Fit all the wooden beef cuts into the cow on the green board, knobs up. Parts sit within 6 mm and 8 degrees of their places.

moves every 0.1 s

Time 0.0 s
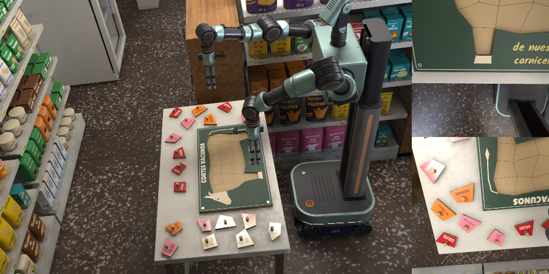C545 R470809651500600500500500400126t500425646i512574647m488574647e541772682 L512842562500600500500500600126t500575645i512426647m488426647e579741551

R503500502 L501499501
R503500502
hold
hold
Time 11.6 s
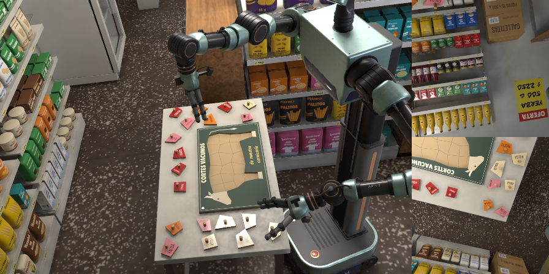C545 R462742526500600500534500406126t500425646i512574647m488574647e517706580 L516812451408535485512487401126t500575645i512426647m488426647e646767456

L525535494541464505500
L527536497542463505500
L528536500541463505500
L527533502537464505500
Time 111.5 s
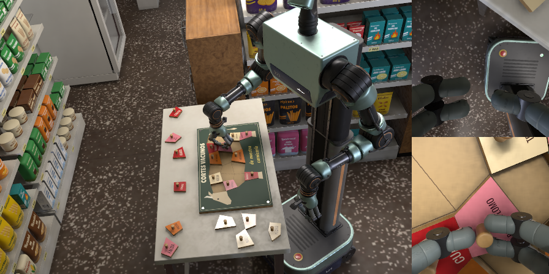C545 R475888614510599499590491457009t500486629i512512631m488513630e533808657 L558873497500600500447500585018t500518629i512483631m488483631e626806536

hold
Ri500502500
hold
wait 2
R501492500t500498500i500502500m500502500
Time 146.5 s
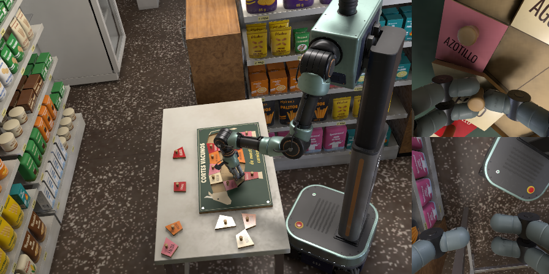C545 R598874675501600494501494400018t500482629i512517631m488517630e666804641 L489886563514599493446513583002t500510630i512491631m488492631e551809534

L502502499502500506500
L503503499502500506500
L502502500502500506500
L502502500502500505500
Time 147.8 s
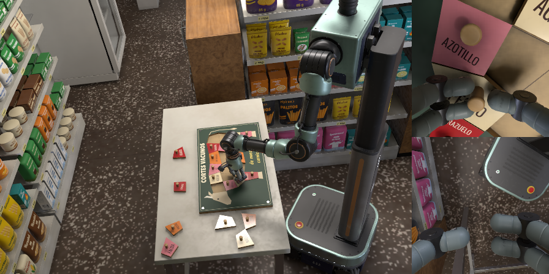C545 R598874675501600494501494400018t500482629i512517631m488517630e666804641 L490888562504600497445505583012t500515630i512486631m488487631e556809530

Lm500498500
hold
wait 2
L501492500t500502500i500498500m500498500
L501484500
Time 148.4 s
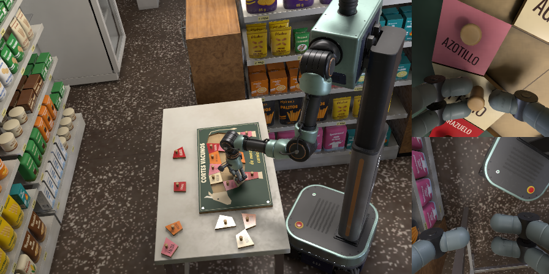C545 R598874675501600494501494400018t500482629i512517631m488517630e666804641 L490887563504600497445504583014t500516630i512485631m488485631e557809529

L501478498
L502477495i500499499
L504484486501503500500
L506492474501506501500
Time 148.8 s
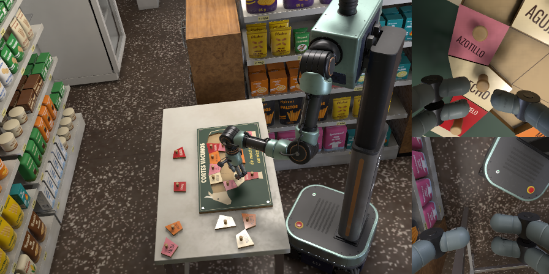C545 R598874675501600494501494400018t500482629i512517631m488517630e666804641 L490880561504600497445504584017t500518630i512483631m488483631e557807523

L508497461501508501500
L510499453501509501500
L511499449501510500500
L511499449501511500500
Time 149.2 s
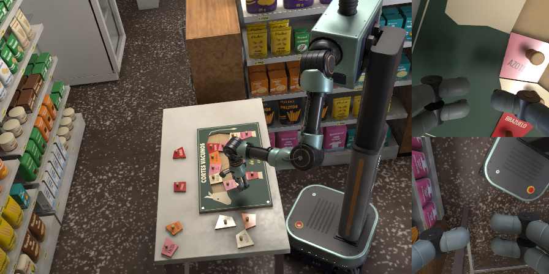C545 R598874675501600494501494400018t500482629i512517631m488517630e666804641 L493879544502600498456502590017t500518630i512483630m488483631e557796504

L511499447501511501500
L511500448501511501500
L511500448501511501500
L511500451501510501500
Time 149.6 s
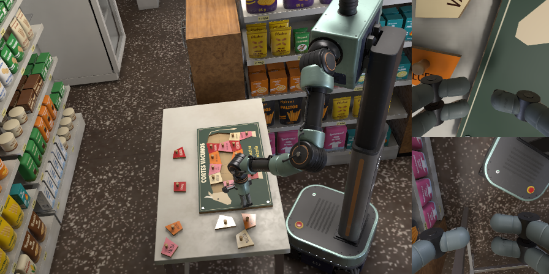C545 R598874675501600494501494400018t500482629i512517631m488517630e666804641 L497879519501600500473500596017t500518630i512483630m488483631e554776488

L509501460500508501500
L507504469500506501500
L504505483500504501500
L502504493500502500500
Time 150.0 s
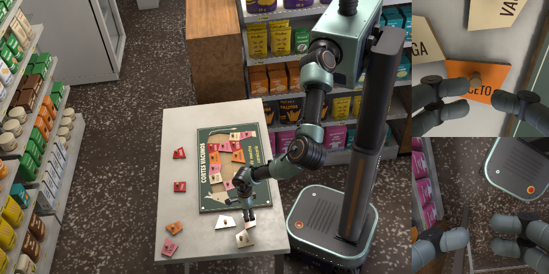C545 R598874675501600494501494400018t500482629i512517631m488517630e666804641 L499881506500600501482499598018t500518630i512483630m488483631e552767483

hold
L501500501
hold
L501499501
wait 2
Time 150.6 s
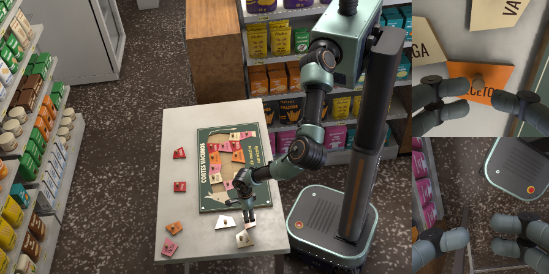C545 R598874675501600494501494400018t500482629i512517631m488517630e666804641 L499881505500600501482499598018t500518630i512483630m488483631e552768483

L501505501
L501511501t500499500
L501515501t500498499i500501500m500502499
L501516501499500500500t500497500i500503500m500504500
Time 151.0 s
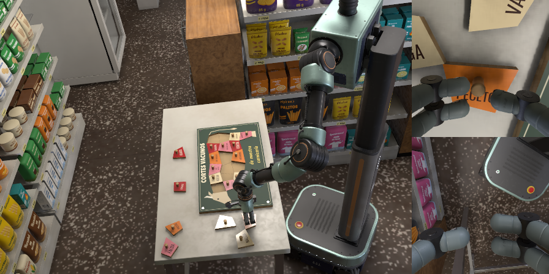C545 R598874675501600494501494400018t500482629i512517631m488517630e666804641 L499885505500600501482499598017t500517629i512483630m488483631e555774486

L501513501t500499499i500501499m500501499
L500508501t500499499m500501499
Lt500501500i500500501m500501500
Lt500499500i500501500m500502500
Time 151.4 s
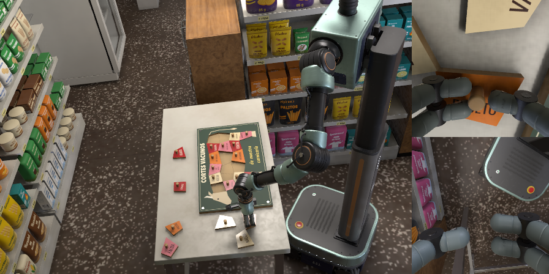C545 R598874675501600494501494400018t500482629i512517631m488517630e666804641 L499890506500600500482500598013t500516629i512484630m488485630e557780489

hold
Lt500496500i500505500m500504500
Lt500496501m500504501
Lt500496501i500504501m500504501
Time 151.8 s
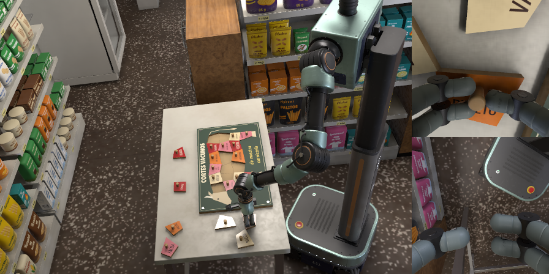C545 R598874675501600494501494400018t500482629i512517631m488517630e666804641 L499890506500600500482500598006t500512629i512488630m488489631e557779489

Lt500497500i500505500m500505500
Lt500496500i500505500m500505500
Lt500500499i500501499m500501499
Lt500499499m500500499
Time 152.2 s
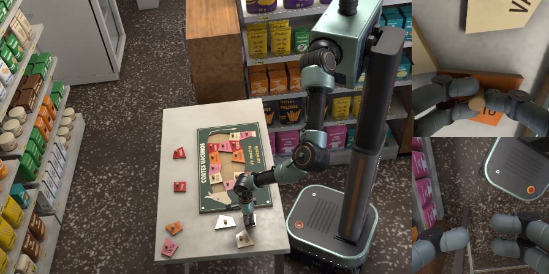C545 R598874675501600494501494400018t500482629i512517631m488517630e666804641 L499890506500600500482500598002t500511630i512490631m488492631e557779489

Li500500499
L501496501t500498499i500502499m500502499
L501489501
L500480503
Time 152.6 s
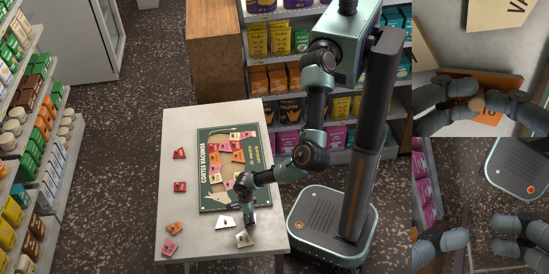C545 R598874675501600494501494400018t500482629i512517631m488517630e666804641 L499887506500600500482500598002t500511629i512490630m488492630e556777488

L499472507
L496472519
L493479534501500499500
L490486546501501499500
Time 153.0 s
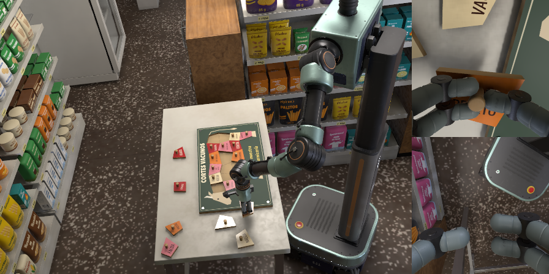C545 R598874675501600494501494400018t500482629i512517631m488517630e666804641 L497877516501600500482500598002t500511629i512490630m488493630e552769484

L489494551501501498500
L488498554
L488499555
L488499556500501499500
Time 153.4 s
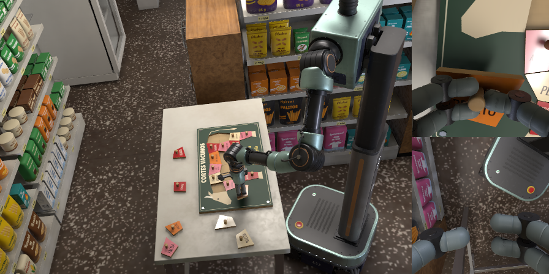C545 R598874675501600494501494400018t500482629i512517631m488517630e666804641 L493877538502600501483499599002t500511629i512490630m488493630e555788496

L488499555501501498500
L488499554
L488499555501501499500
L488499554500501499500
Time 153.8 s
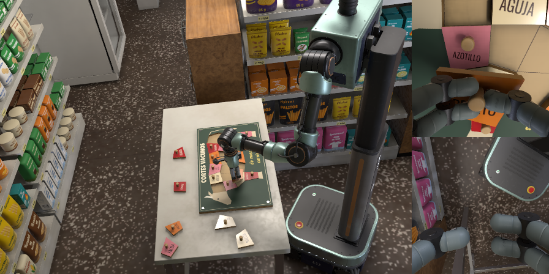C545 R598874675501600494501494400018t500482629i512517631m488517630e666804641 L488877561505600502485498599002t500511629i512490630m488493630e554804519

L488499554500501499500
L488499554501501499500
L488499553
L488499553501500499500
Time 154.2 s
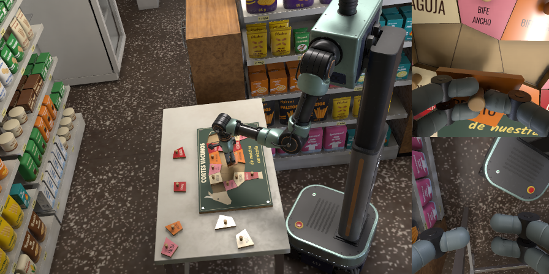C545 R598874675501600494501494400018t500482629i512517631m488517630e666804641 L484877584507600503486498599002t500511629i512490630m488493630e551811542

L488499554
L488499554500501499500
L489499553501501499500
L489499553501501499500
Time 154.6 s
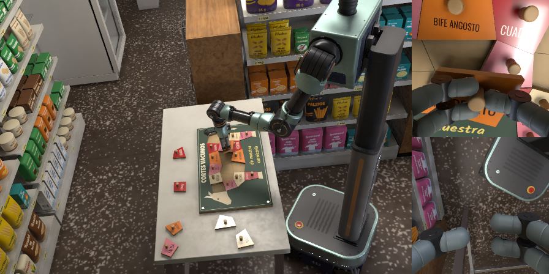C545 R598874675501600494501494400018t500482629i512517631m488517630e666804641 L480877607509600504487498599002t500511629i512490630m488493630e544809564

L488499552501501499500
L489498550
L490499544501500499500
L493503533
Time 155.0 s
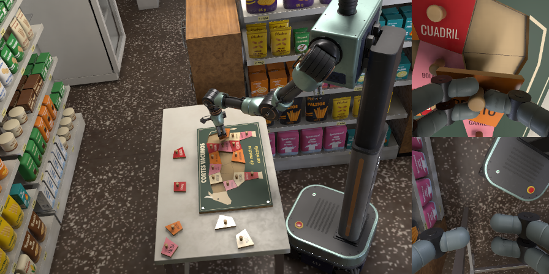C545 R598874675501600494501494400018t500482629i512517631m488517630e666804641 L476877628511599504487497599002t500511629i512490630m488493630e535801581

L496509517
L500513506
L500512501
L501509499
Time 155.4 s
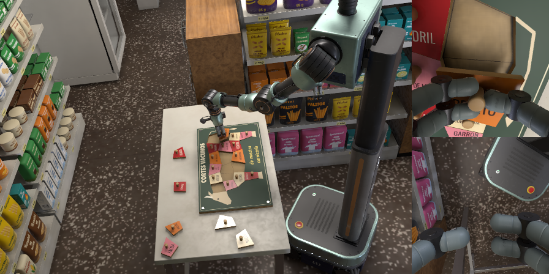C545 R598874675501600494501494400018t500482629i512517631m488517630e666804641 L475882631511599504487497599002t500511629i512490630m488493630e530796586

hold
hold
hold
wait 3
L501499498
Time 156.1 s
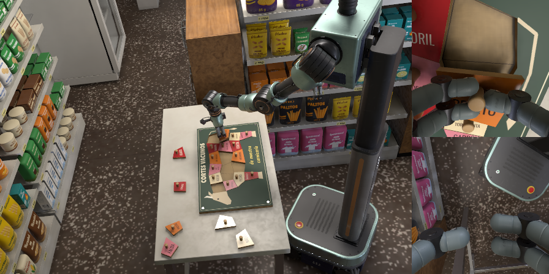C545 R598874675501600494501494400018t500482629i512517631m488517630e666804641 L475883631511599505487497599002t500511629i512490630m488493630e530795586

hold
hold
L501498500
L501499500
L501501500501499500500
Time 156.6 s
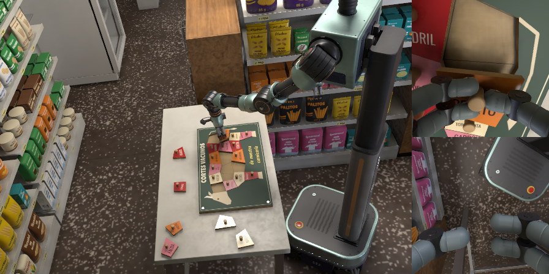C545 R598874675501600494501494400018t500482629i512517631m488517630e666804641 L475883631511599505487497599002t500511629i512490630m488493630e530796586

L500504500502498501500
L500504500
L501503499
L500500499501500500500
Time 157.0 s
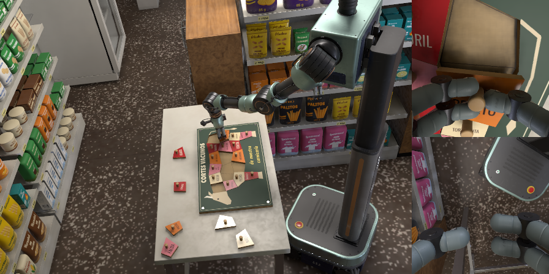C545 R598874675501600494501494400018t500482629i512517631m488517630e666804641 L475885631510599506486495599002t500511629i512490630m488493630e530796585

L501499498
L501500498499500502500
L501502499497500504500
L502503500496500504500
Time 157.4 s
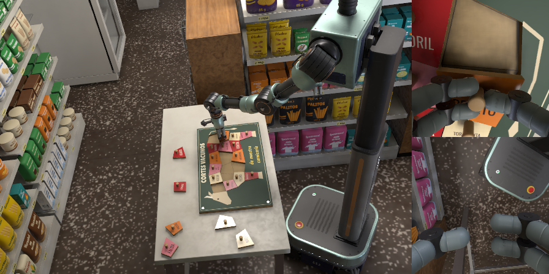C545 R598874675501600494501494400018t500482629i512517631m488517630e666804641 L475886630507600505486497599002t500511629i512490630m488493630e531796585

L502503501496500504500
L502503501496500505500
L502503500496500505500
L502503500
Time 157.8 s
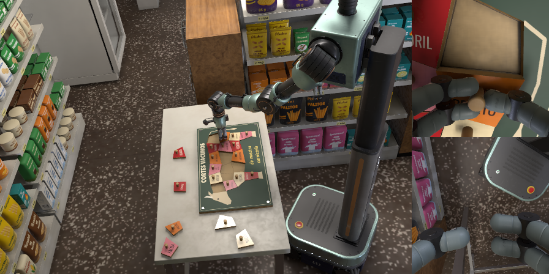C545 R598874675501600494501494400018t500482629i512517631m488517630e666804641 L475887631501600499486501599002t500511629i512490630m488493630e533797587

L502502500m500501500
Lt500499500i500501500
Lt500501500i500499500m500499500
Lt500502500i500498500m500498500
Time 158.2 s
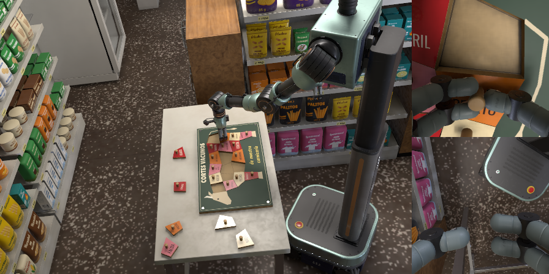C545 R598874675501600494501494400018t500482629i512517631m488517630e666804641 L475888631501600499486501599003t500511630i512490631m488492631e533797588

Lt500504500i500496500m500496500
Lt500504500i500496500m500496500
Lm500496500
Lm500496500
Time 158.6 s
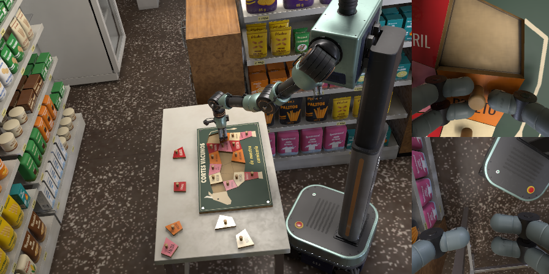C545 R598874675501600494501494400018t500482629i512517631m488517630e666804641 L476888631501600499486501599011t500515630i512486631m488488631e533797588

hold
hold
hold
hold
L501492499t500503500i500497500m500497500
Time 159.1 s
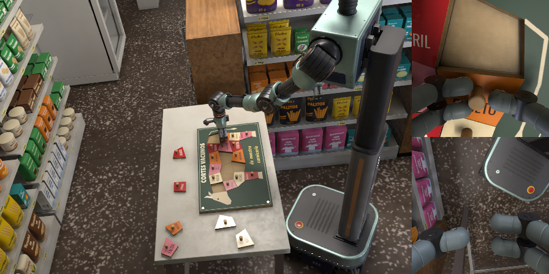C545 R598874675501600494501494400018t500482629i512517631m488517630e666804641 L476888631501600499486501599013t500516629i512485631m488485631e533797588

L501484499
L501478498t500502500i500498500m500498500
L502478495
L502484484500498500500
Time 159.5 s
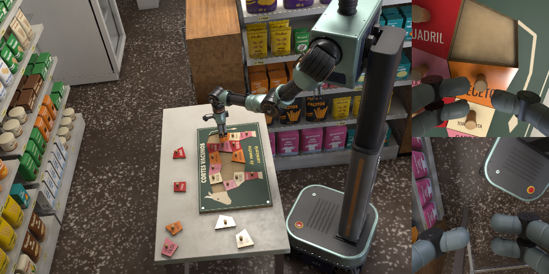C545 R598874675501600494501494400018t500482629i512517631m488517630e666804641 L476879629500600499486501599018t500518629i512483631m488483631e538800586

L502492472500496500500
L502498459500495500500
L502500450500494500500
L502500446500493500500
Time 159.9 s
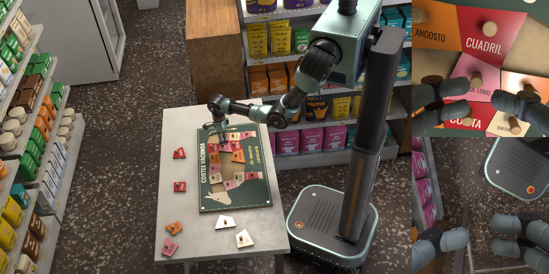C545 R598874675501600494501494400018t500482629i512517631m488517630e666804641 L476879612500600499477501597018t500518629i512483631m488483631e543807574

L503499446500493500500
L503499446500494500500
L503499446500493500500
L502499446500493500500
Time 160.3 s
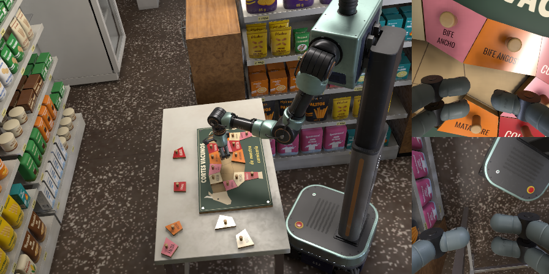C545 R598874675501600494501494400018t500482629i512517631m488517630e666804641 L476879589500600500468500595018t500518629i512483631m488483631e546810555

L503500447500493500500
L503500446500493500500
L503499447500494500500
L503499446500494500500
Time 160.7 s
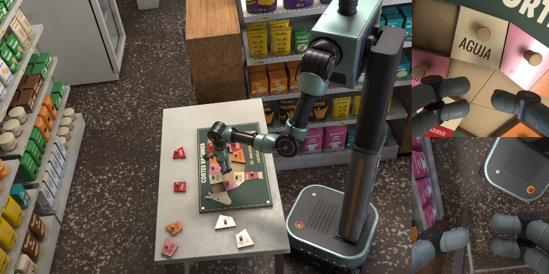C545 R598874675501600494501494400018t500482629i512517631m488517630e666804641 L475879566500600499459501591018t500518629i512483631m488483631e546808536

L503499446500493500500
L503499447500493500500
L503499446500493500500
L503499446500493500500
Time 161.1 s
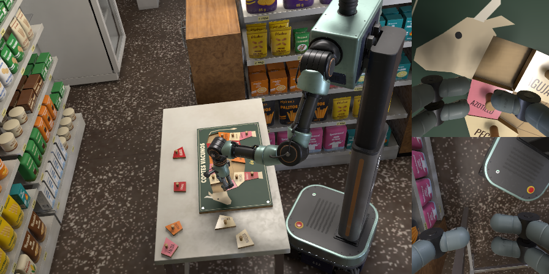C545 R598874675501600494501494400018t500482629i512517631m488517630e666804641 L475879544500600500450500587018t500518629i512483631m488483631e546801516

L503499446500493500500
L503499446500493500500
L503499447500493500500
L503499448500494500500
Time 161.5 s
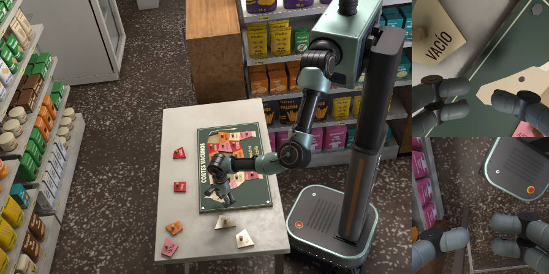C545 R598874675501600494501494400018t500482629i512517631m488517630e666804641 L475879521500600500441500581018t500518629i512483631m488483631e545790502

L503500449500494500500
L502502457500495500500
L502504468500496501500
L502504482
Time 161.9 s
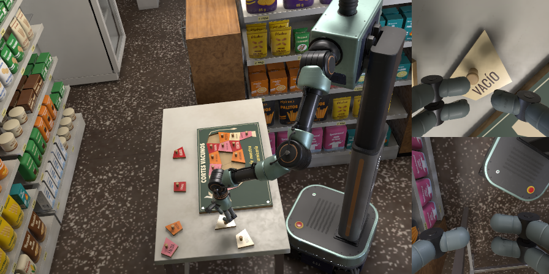C545 R598874675501600494501494400018t500482629i512517631m488517630e666804641 L475880504500600500436500577018t500518629i512483631m488483631e544782496

L502504493499499500500
hold
hold
hold
hold
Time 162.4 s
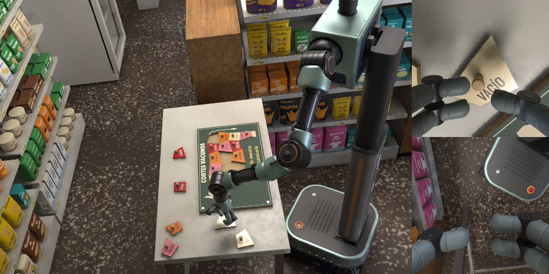C545 R598874675501600494501494400018t500482629i512517631m488517630e666804641 L475881504500600500436500577018t500518629i512483631m488483631e544783496

hold
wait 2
L500498502
hold
hold
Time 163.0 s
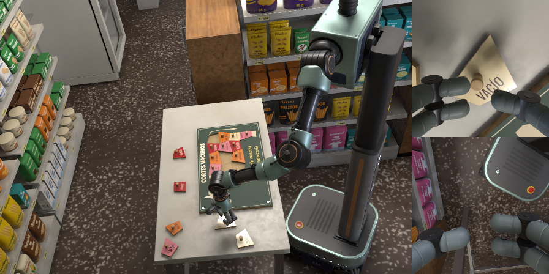C545 R598874675501600494501494400018t500482629i512517631m488517630e666804641 L475881504500600500436500577018t500518629i512483631m488483631e544783496

hold
L502506501
L503512501t500499500i500501500m500501500
L502516501501500500500t500497499i500502499m500502499
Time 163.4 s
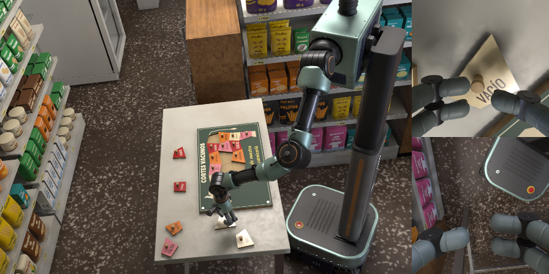C545 R598874675501600494501494400018t500482629i512517631m488517630e666804641 L476884504500600500436500576017t500518629i512483631m488483631e544785498

L501516500t500497500i500504500m500503500
L501513500t500498499i500501499m500501499
L501508501i500501500m500501500
Lt500501500
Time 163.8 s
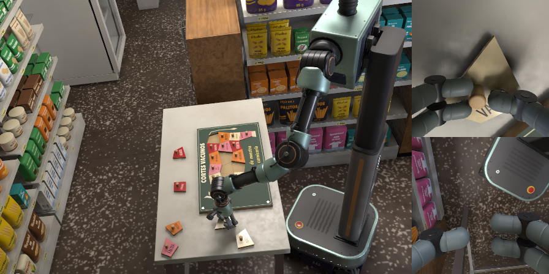C545 R598874675501600494501494400018t500482629i512517631m488517630e666804641 L476890504501600501436500577012t500515628i512486630m488485630e543789502

Lt500499500i500502500m500501500
hold
Lt500496501i500505500m500505500
Lt500496501
Li500505500m500505500
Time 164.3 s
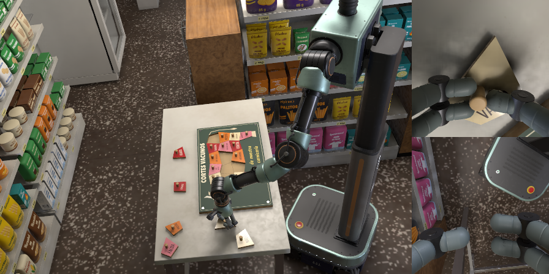C545 R598874675501600494501494400018t500482629i512517631m488517630e666804641 L476890504500600501436500577006t500512629i512489630m488489630e543789503

Lt500501500i500502500m500505500
L501499500i500499500m500505500
Lm500505500
Lt500498499i500502499m500500499
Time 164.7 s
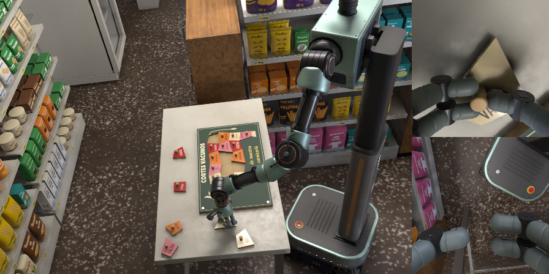C545 R598874675501600494501494400018t500482629i512517631m488517630e666804641 L476890504500600501436500577004t500513630i512490631m488493631e543789503

Lt500497499
L501495501
L501489501
L501481502m500501500
